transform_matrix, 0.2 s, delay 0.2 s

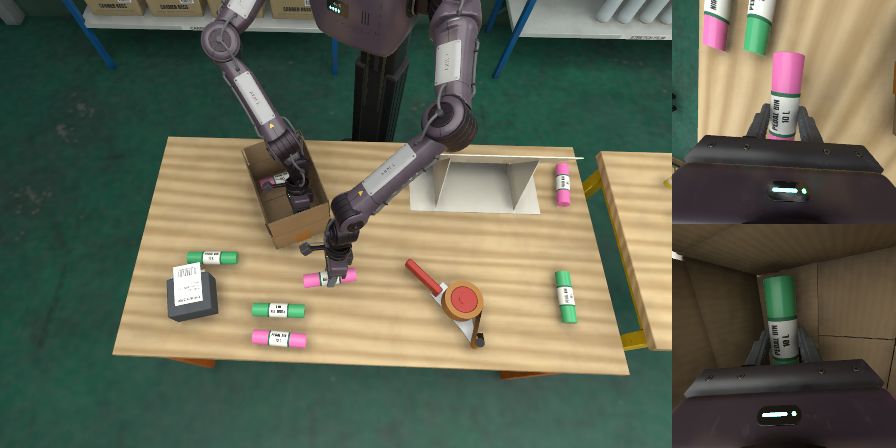R 527 50 32, 41 20 -89, -56 -72 -42, 39. L 636 234 73, 32 0 -95, -75 -61 -26, 39. Base. Camera 898 418 1153, -35 -21 -91, -51 86 -1
right matrix: 0.718 -0.560 0.413 0.527 -0.671 -0.715 0.196 0.050 0.186 -0.418 -0.889 0.032; gripper: 0.039
left matrix: 0.575 -0.751 0.325 0.636 -0.794 -0.608 0.000 0.234 0.198 -0.258 -0.946 0.073; gripper: 0.039
base: 0.000 0.000 0.000

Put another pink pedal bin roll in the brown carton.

right matrix: 0.718 -0.560 0.413 0.526 -0.671 -0.715 0.197 0.051 0.185 -0.419 -0.889 0.040; gripper: 0.054
left matrix: 0.574 -0.751 0.325 0.636 -0.794 -0.607 0.000 0.234 0.198 -0.258 -0.946 0.073; gripper: 0.036
